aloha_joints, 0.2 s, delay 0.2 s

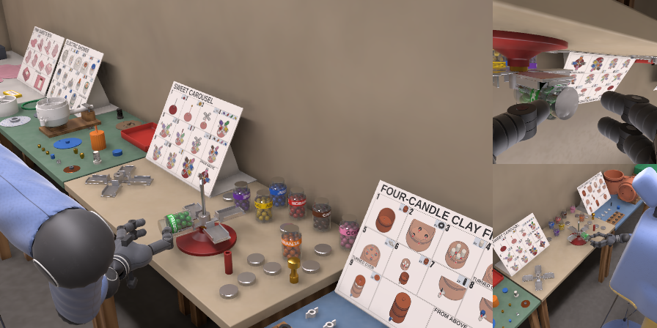R joints 52 73 -123 124 54 4 -43, 563 -260 82, 79 61 -6, -61 79 0, 52, tips 0 -38 176, 15 37 178, -15 36 178. Torso joints 750. Base. Camera -6 -1582 899, 50 76 -41, 82 -57 -5
[0.911, 1.270, -2.144, 2.165, 0.938, 0.072, -0.744, 0.34, 0.000, -0.038, 0.176, 0.015, 0.037, 0.178, -0.015, 0.036, 0.178, 0.750, 0.000, 0.000, 0.000]

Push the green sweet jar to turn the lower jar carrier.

[0.893, 1.147, -2.119, 2.190, 0.964, -0.046, -0.819, 0.34, 0.000, -0.038, 0.176, 0.015, 0.037, 0.178, -0.015, 0.037, 0.178, 0.750, 0.000, 0.000, 0.000]
